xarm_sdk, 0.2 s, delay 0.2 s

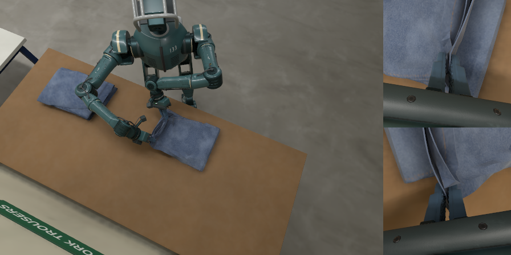R 553 -95 94, 7 50 -86, 45 76 48, 7. L 431 -18 97, 58 17 -80, -44 -76 -49, 7. Base. Camera 867 84 1181, -32 3 -95, 10 100 0
right.set_servo_cartesian([553.5, -94.8, 94.5, 151.2, -9.9, 154.7])
right.set_gripper_position(52)
left.set_servo_cartesian([430.8, -17.9, 97.4, -148.6, -21.2, -42.7])
left.set_gripper_position(53)
base.move(0.0, 0.0, 0.0)

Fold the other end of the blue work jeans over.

right.set_servo_cartesian([549.7, -100.0, 60.9, 147.1, -9.4, 155.4])
right.set_gripper_position(42)
left.set_servo_cartesian([427.3, -23.0, 64.5, -144.0, -20.2, -44.3])
left.set_gripper_position(40)
